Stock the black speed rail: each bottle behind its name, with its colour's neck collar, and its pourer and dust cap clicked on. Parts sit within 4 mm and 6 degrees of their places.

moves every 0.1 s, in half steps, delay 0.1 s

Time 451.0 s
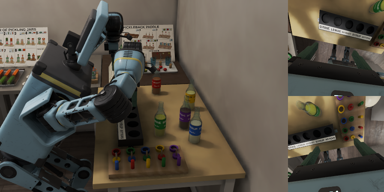C526 R490644538501600500511500401110e477610465 L463637612499600501511501401110e448606684

hold
B500501500
B500505498
B501511496
B502517495
B502521493
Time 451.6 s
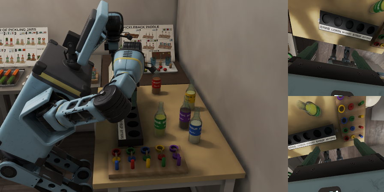C526 R490644540501600500510500401110e476610468 L463636615500600501511501401110e449605688

B503525492
B503529490
B503532489
B503534489
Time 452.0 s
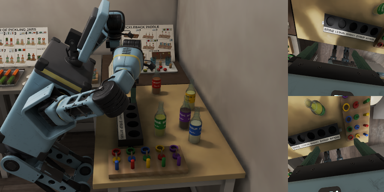C526 R489644549501600500508500400110e473610478 L465637624499600501508501400110e452605698

B504535489
B504536488
B504535488
B503534488
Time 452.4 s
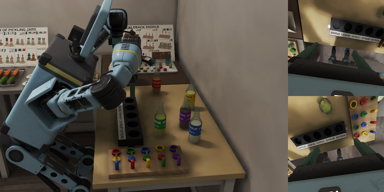C526 R489644561501600500504500400110e470610491 L467637637499600501504501400110e457605711

B503533489
B503531490
B503527491
B502523492
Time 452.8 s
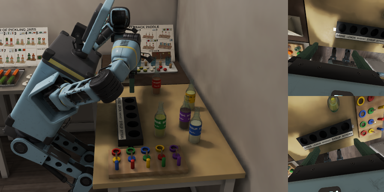C526 R488644572501600500501500400110e467610502 L469637649500600500501500400110e461606723

B502518494
B501514496
B501509497
hold
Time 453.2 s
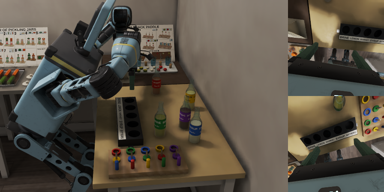C526 R488644578501600500499500400110e466610507 L470637655500600500499500400110e464606728

hold
hold
hold
hold
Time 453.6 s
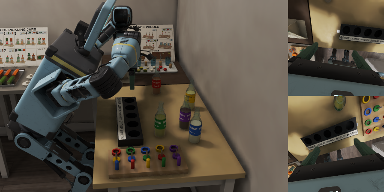C526 R488644578501600500499500400110e466610507 L470637655500600501499501400110e464606728

R507502476500508500500 L516506509500490500460
R514504448500514500500 L536514515500478500460
R519504426500516500500 L552522522500470500460
R523504413500518500500e463522451 L563526528500464500460
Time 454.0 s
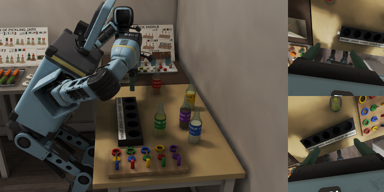C526 R490644570501600500492500400110e463613500 L476639657500600500510501401082e464608730

R525506403500520500500e456526446 L574528533500462500467
R526506399500520500500e454528448 L582530538500462500500
R526506400498518502500e461524459 L586534539500464498500
R526504409498518500500 L588536541500464498500
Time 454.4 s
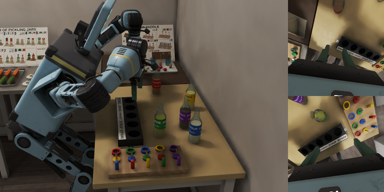C526 R496646549500600501478501403110e453619489 L492645665499600500538500407042e464614733

R521504424498518500500 L586534541500462498500
R514504440498516500500 L584532538500462500500
R509502465 L576530533500464500500e511510494
L568526531500464498500
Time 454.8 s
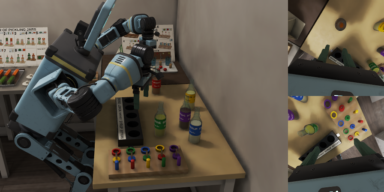C526 R500647534500600500466500406110e449623485 L511653673499600500562501422042e467618733

L556520525502468498500
L543516518502474498500
L522508510500486498500
L507502503
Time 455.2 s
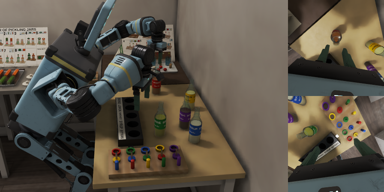C526 R500647533500600499466499406110e449623485 L522657678500600500578500437042e469620732

L500500500
hold
hold
hold
L497528505
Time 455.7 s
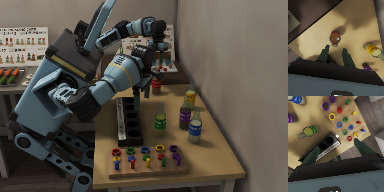C526 R500647533500600499466499406110e449623485 L522657678500600500578500438042e469620732

L495554507
L497562507
L498552502e498514509
L500534500e499508504
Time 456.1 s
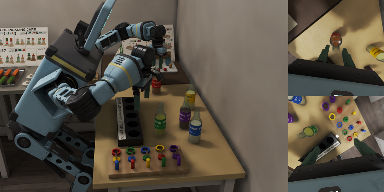C526 R500647533500600499466499406110e449623485 L521668680500600500578500437042e468625735

L500514498
hold
L500500500
L500500500500498500460
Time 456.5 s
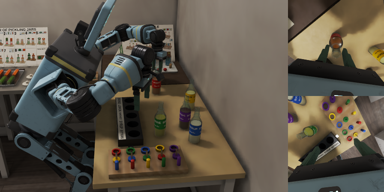C526 R500647533500600499466499406110e449623485 L521671679500600500578500437042e468625735

L500500500500498500460
L500500500500500500466
hold
L500496498
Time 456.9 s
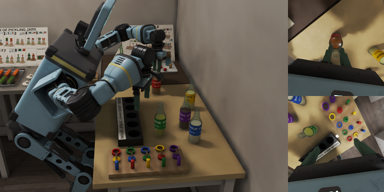C526 R500647533500600499466499406110e449623485 L521671679500600500578500438024e468625735

L496480493
L492460481
L486452464
L479456447
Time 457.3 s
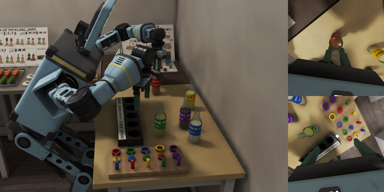C526 R500647533500600499466499406110e449623485 L520666677500600500578500438024e469623733

L471464430
L466472417e520472459
L463478410e520466451
L459480404
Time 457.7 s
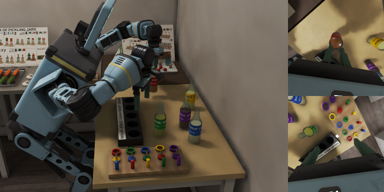C526 R500646533500600499466499406110e449623485 L513659661500600500578500438024e473616724

L459486400
L458490398
L458494398e522476428
L458494398e518474423
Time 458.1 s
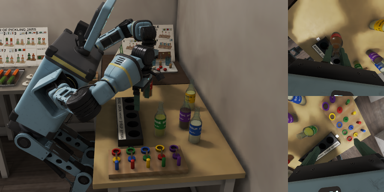C526 R500647533500600499466499406110e449623485 L504657639500600500579500438024e479611709

L456496399e516478419
L457498401e513482416
L459500402e509484414
L462500406e504486413
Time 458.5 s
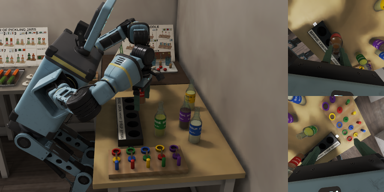C526 R500647533500600499466499406110e449623485 L495656617500600500578500438024e482607690

L464502416
L468502425
L475500440
L480500455
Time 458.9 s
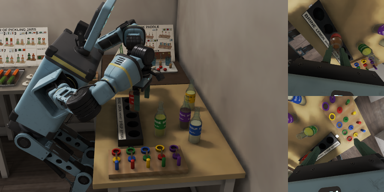C526 R500647533500600499466499406110e449623485 L487657599500600500578500438024e482606675

L489500476
L498498492
hold
hold
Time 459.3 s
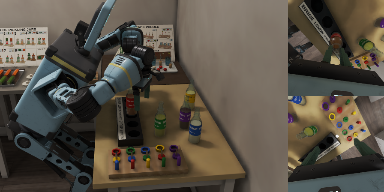C526 R500647533500600499466499406110e449623485 L485657594500600500579500438024e482606671

L497506505
L495514507
L497512507
L498508502
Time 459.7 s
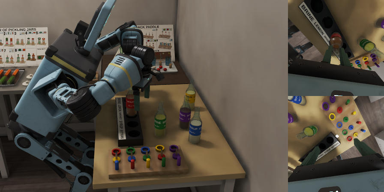C526 R500647533500600499466499406110e449623485 L485660595500600500579500438024e482607673

L500512500
L500518500
L500524500e502504500
L500528500
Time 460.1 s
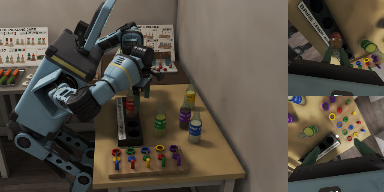C526 R500647533500600499466499406110e449623485 L485663595500600500578500438024e483608673

L500528500
L500524500
L500516500
L500510500
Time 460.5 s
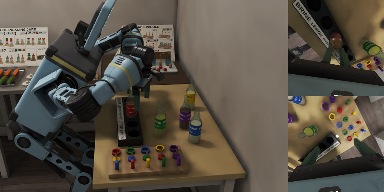C526 R500647533500600499466499406110e449623485 L485669595500600500578500438024e484611673

hold
hold
L500498500
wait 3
L500500500500500500518
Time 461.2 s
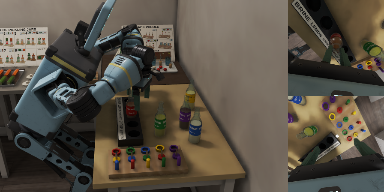C526 R500647533500600499466499406110e449623485 L485670595500600500578500438024e484611673

hold
hold
hold
L500492500
L500470502502502498500
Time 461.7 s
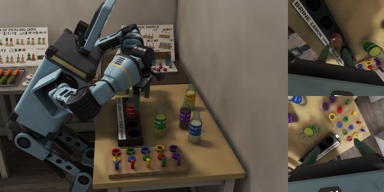C526 R500647533500600499466499406110e449623485 L485670595500600500578500438042e484611673

L509450504501510496500
L525442511503520493500
L545446521504526491500
L563456530506530491500
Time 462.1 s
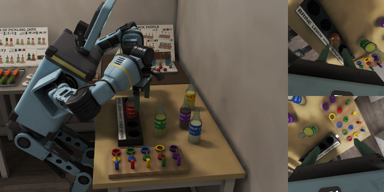C526 R500647533500600499466499406110e449623485 L489659597504600501571498430042e482607674

L579466536506530489500e498494521
L591478542504530489500e501500526
L597486545504530489500e505508525
L600494546506530489500e507514523
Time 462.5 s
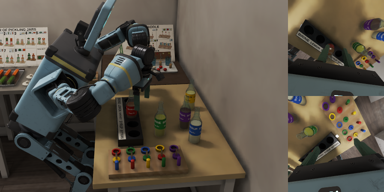C526 R500647533500600499466499406110e449623485 L507652605512599502553495415042e483607679

L602500546506530489500e508518521
L602504546506530489500e510522518
L602506546505530487500e508518517
L602512546503530487500e509520514
